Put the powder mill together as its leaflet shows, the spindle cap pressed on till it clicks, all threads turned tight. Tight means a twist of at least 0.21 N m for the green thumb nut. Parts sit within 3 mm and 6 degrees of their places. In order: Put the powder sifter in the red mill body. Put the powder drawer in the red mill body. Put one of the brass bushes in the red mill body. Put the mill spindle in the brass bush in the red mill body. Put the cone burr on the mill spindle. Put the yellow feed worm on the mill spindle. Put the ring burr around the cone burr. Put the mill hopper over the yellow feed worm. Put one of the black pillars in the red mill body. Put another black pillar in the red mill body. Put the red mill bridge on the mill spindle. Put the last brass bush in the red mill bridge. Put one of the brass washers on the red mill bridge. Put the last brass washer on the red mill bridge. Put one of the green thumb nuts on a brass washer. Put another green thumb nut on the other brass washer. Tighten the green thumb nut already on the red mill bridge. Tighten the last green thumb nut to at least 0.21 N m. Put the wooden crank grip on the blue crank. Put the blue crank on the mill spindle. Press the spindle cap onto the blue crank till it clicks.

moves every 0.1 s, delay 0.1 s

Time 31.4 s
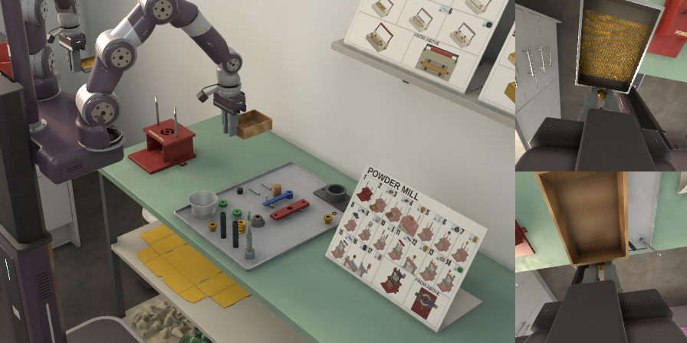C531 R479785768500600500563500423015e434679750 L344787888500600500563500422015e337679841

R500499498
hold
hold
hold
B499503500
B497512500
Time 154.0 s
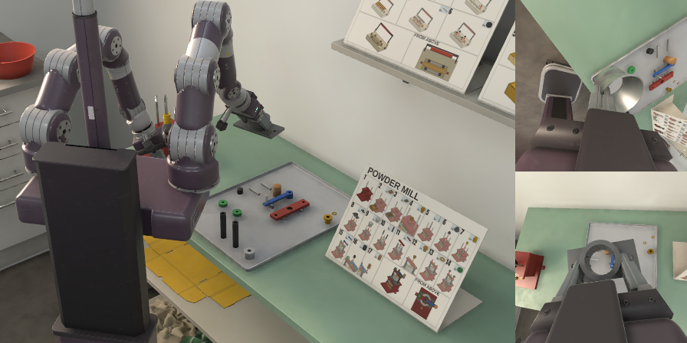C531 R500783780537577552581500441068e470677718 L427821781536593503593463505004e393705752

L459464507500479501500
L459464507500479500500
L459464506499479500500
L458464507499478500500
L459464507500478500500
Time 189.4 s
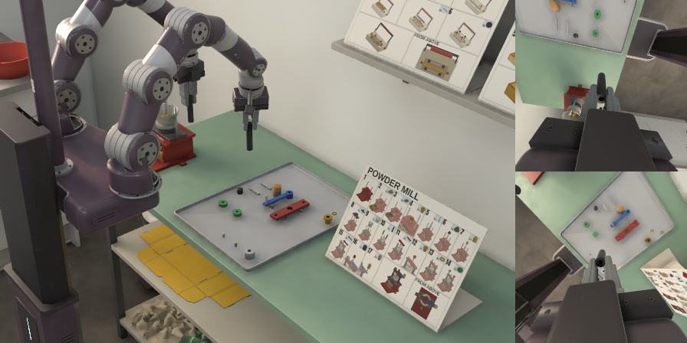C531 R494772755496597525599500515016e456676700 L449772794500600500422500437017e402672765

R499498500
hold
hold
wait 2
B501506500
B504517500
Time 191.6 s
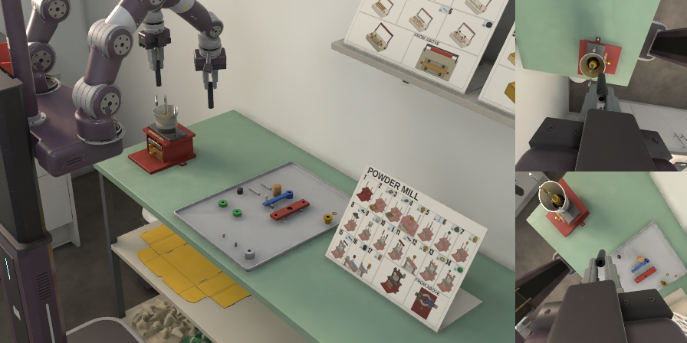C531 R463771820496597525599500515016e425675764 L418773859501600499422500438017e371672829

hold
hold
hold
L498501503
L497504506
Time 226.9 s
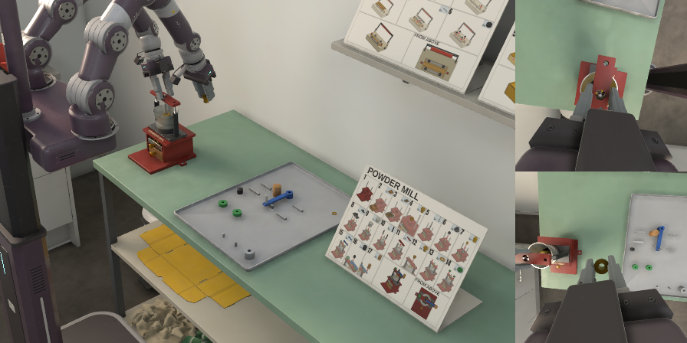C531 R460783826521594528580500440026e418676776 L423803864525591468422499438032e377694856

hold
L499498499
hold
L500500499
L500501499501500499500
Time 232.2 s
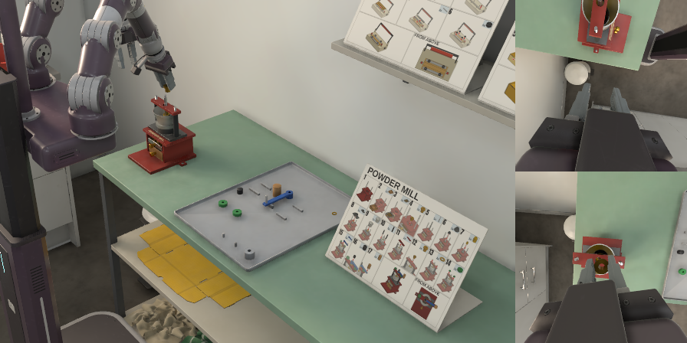C531 R425793866521594528580499440026e401690800 L388787896513598484422500438040e355682862

R496500501 L500499498
hold
hold
R500499499
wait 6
R499504497
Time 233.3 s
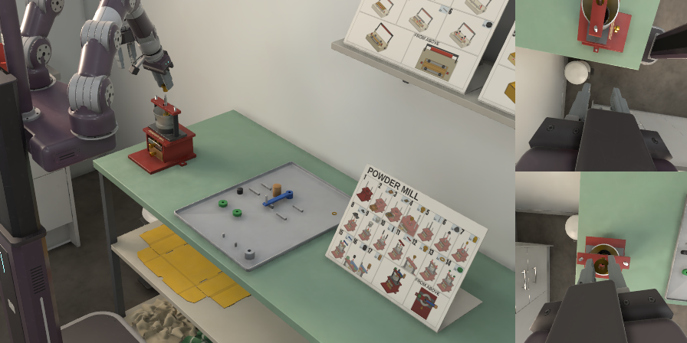C531 R423793867521594528580500441026e400692801 L388787896513598484422500438040e355682862

R498509496499500500500
R499510496
R500508497
R500505498
hold
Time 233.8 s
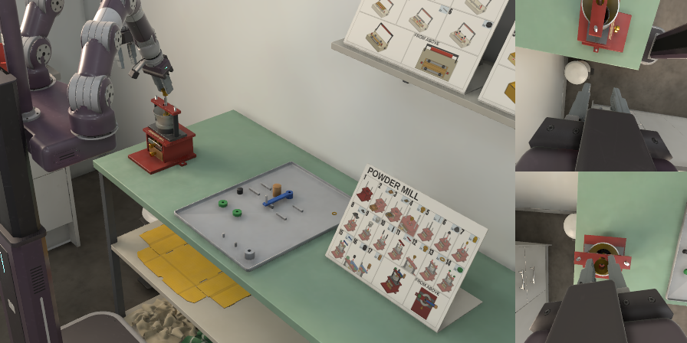C531 R423797866521594527580499441026e400694802 L388787896513598484422500438040e355682862

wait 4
R500499498
hold
hold
hold
R500499498
R500500498
R500502498
R500503499
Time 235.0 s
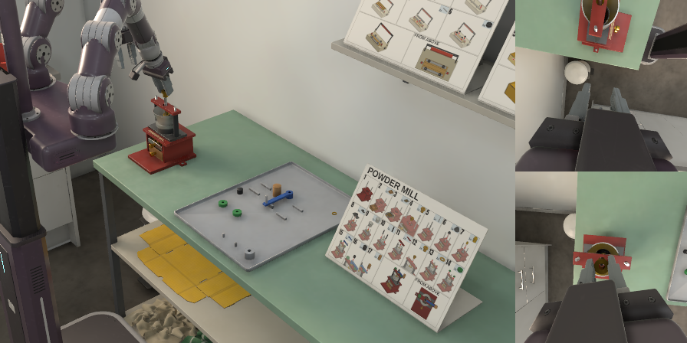C531 R423799866521594527580499441026e400695803 L388787896513598484422500438040e355682862

R500504499
R499504498
R499506497
R499506498
R500504499
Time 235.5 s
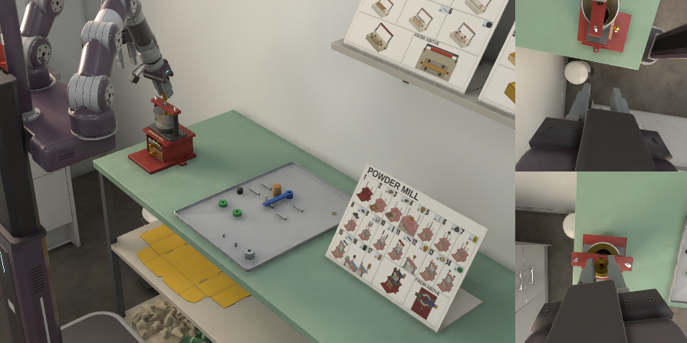C531 R423801866521594527580499441025e400696804 L388787896513598484422500438040e355682862

R500504498
R499505498
R499506498
R499507498
R499507498
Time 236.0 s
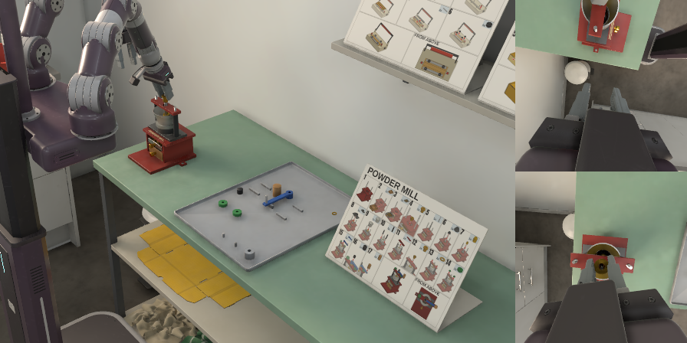C531 R423803867522594528580499441025e400698804 L388787896513598484422500438040e355682862

R500499499500500500500
R500499498
hold
hold
hold
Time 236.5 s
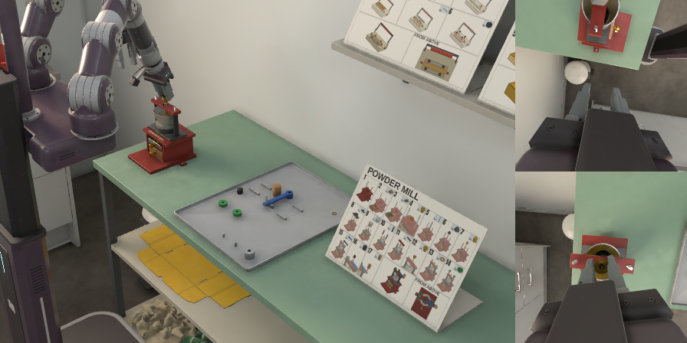C531 R423803867522594528580498441025e400698804 L388787896513598484422500438040e355682862

hold
hold
R500499497501500499500
R500499497503500496500
R499499497505500494500
R498498498506500494500
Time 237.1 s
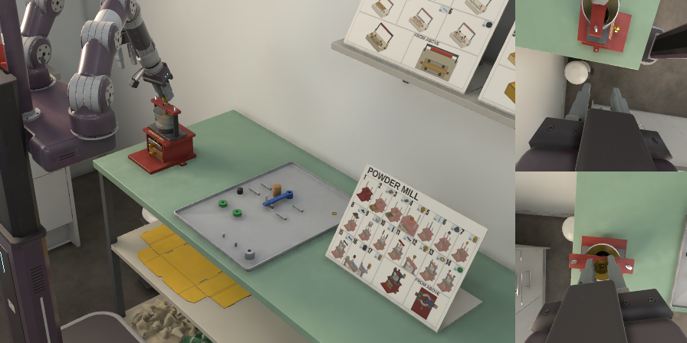C531 R423803866526592530580497441025e399698804 L388787896513598484422500438040e355682862

R498498499504500496500
R499500499502500498500
hold
R500500500
hold
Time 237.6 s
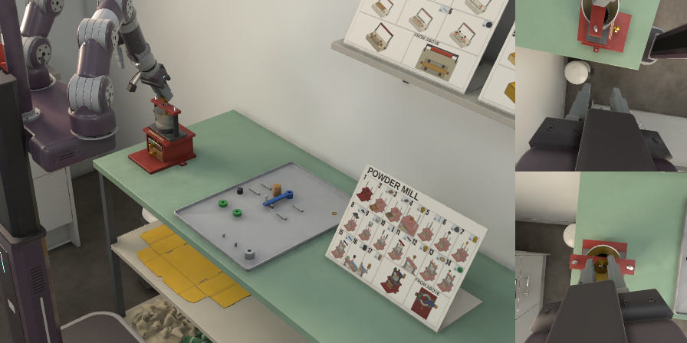C531 R423803867530589535580496441025e397699802 L388787896513598484422500438040e355682862

R500500498
R499501497
R499503497
R500504498
R500505498
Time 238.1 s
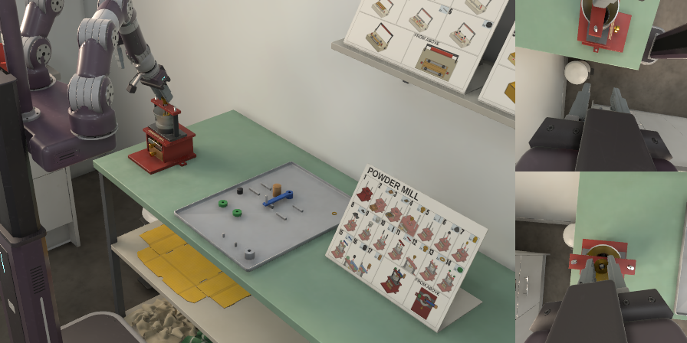C531 R423805866530589535580496441025e397700802 L388787896513598484422500438040e355682862

R500505498
R499504498
R499505498
R499508498
R500499499500500500500
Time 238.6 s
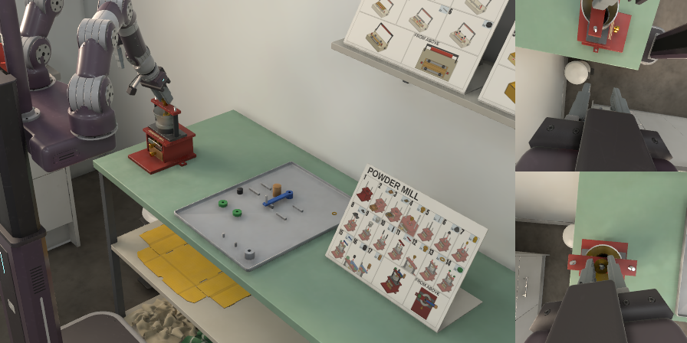C531 R423806866531588535580495440026e397702803 L388787895513598484422500438040e356682862

R500499498
R500499499500500501500
hold
hold
hold
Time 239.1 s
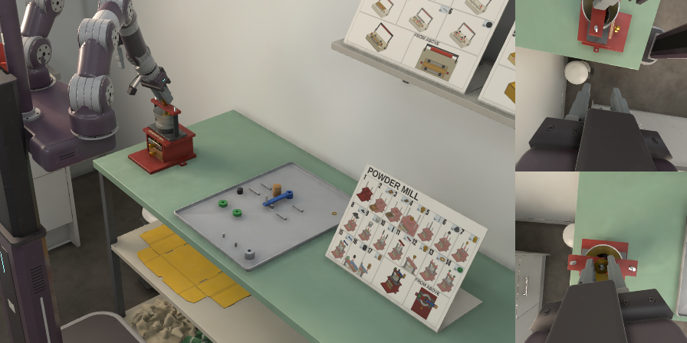C531 R423806867530589535580496440025e397701803 L388787896513598484422500438040e355682862

hold
R500499498501500501500
R499500498502500502500
R499500499502500501500
hold
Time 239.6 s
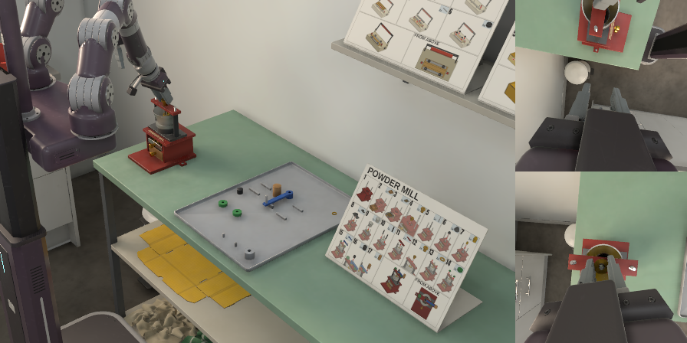C531 R423806866529588536580498440025e398701802 L388787896513598484422500438040e355682862

hold
R500500498
R500502498
R500503498
R500503498
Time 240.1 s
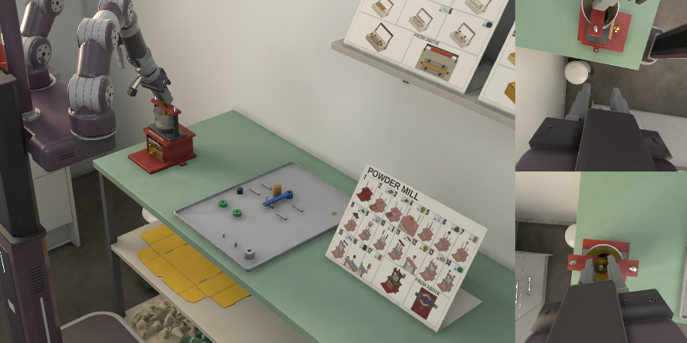C531 R423807867529588537580498440025e398702802 L388787896513598484422500438040e355682862

R500502498
hold
hold
R499499498500500500511
hold
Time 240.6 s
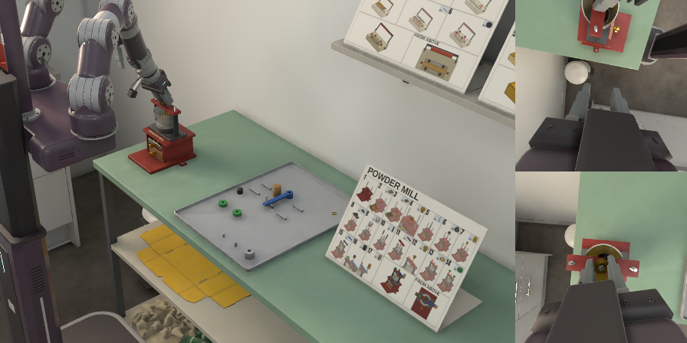C531 R423808866529588537580498440025e398703802 L388787896513598484422500438040e355682862

hold
R500495498
R500489498
R502478497500501500500
R504468494500502500500
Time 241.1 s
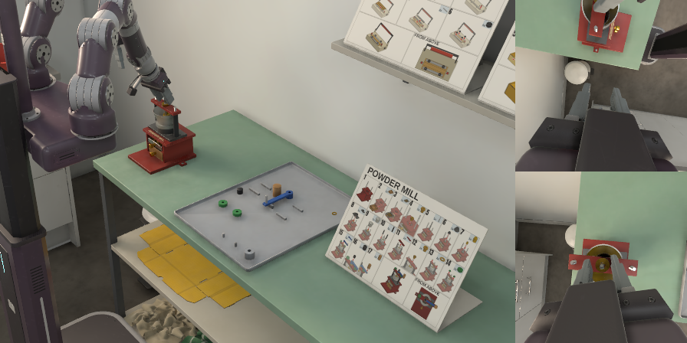C531 R423805866529588537580498440036e397701802 L388787896513598484422500438040e355682862

R512466485499506502500
R523472473497511503500
R532482464495514504500
R536489460495516505500
R536492459495517506500
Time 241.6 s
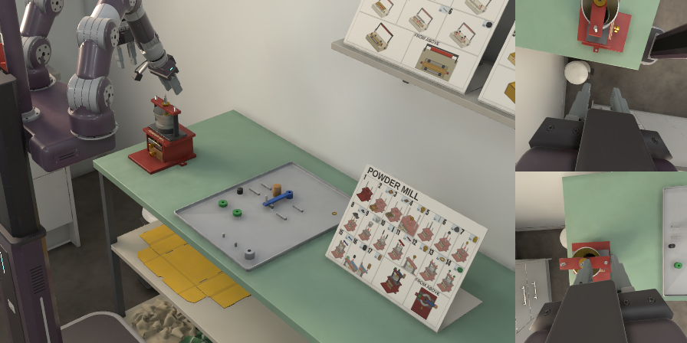C531 R433792855530591528569499428036e401688795 L388787896513598484422500438040e355682862

R536492459496518506500
R535492459496517506500
R535493459496517506500
R531493464497515505500
R527494469498513504500
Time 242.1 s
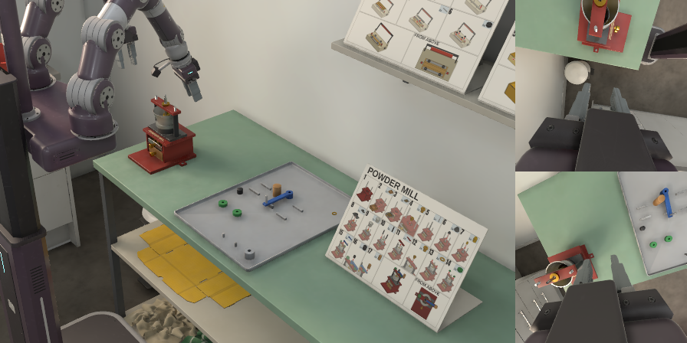C531 R453788832525596512542501409036e414681785 L388787896513598484422500438040e355682862

R520495476498510503500
R513497483498507502500
R507498491499504501500
hold
R500499498
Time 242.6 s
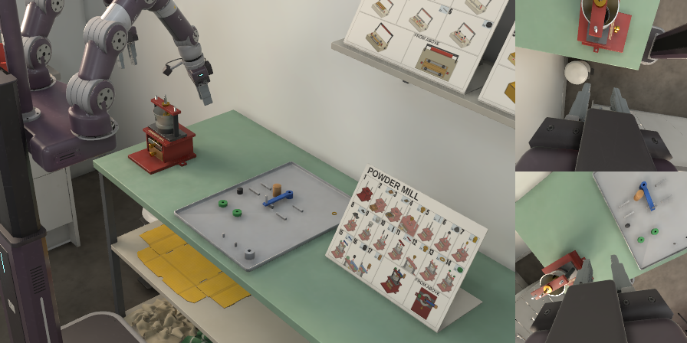C531 R459786825523597508532500405036e417681782 L388787896513598484422500438040e355682862

hold
hold
B499498502
B497492506
B493484512
B490476518
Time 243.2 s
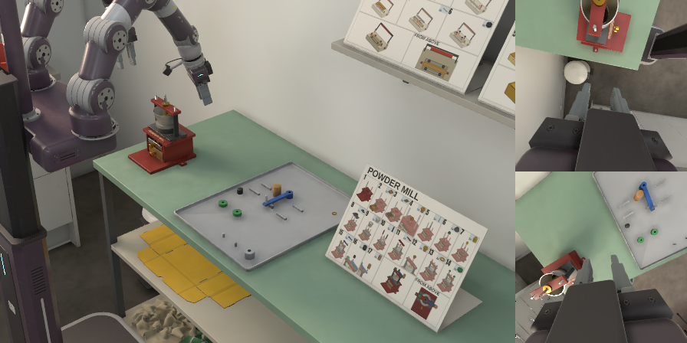C531 R459787825523597508533500406036e418680781 L387787895513598484422500437040e355682861

B487469523
B484461529
B482454534
B480449538
B478445541
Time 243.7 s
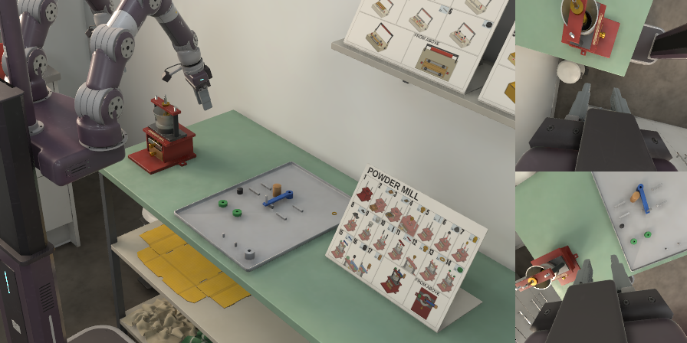C531 R459786815522597510542500409036e422680769 L380787877515598486429500429040e352682842

B477440545
B476436548
B475433550
B474433550
B474433550
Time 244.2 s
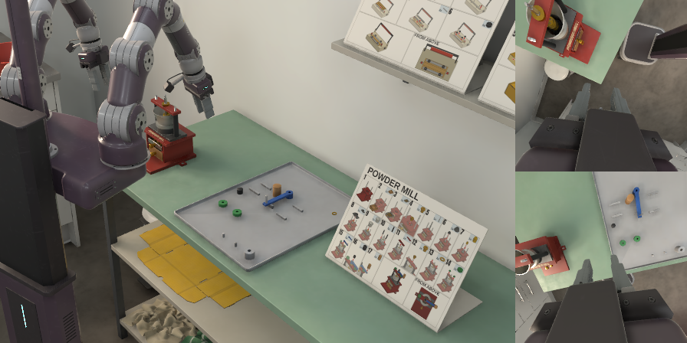C531 R461786799520597514559500419036e434681745 L372787845517598489444500417040e351682803

B474433550
B476436547
B477439545
B478442543
B479447540
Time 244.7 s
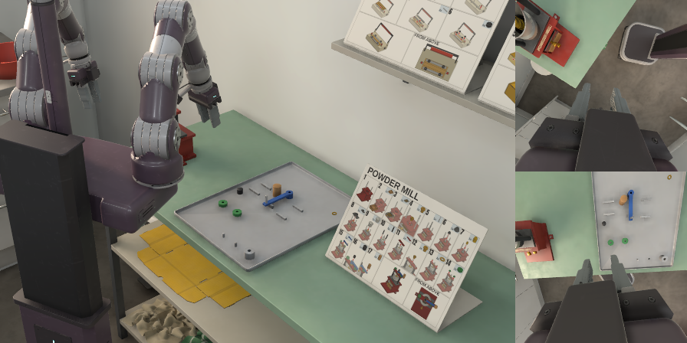C531 R466786785517597517572500431036e449681727 L371787815519598492459500409040e357682770

B481453535
B484459531
B487467525
B489474520
B492482514
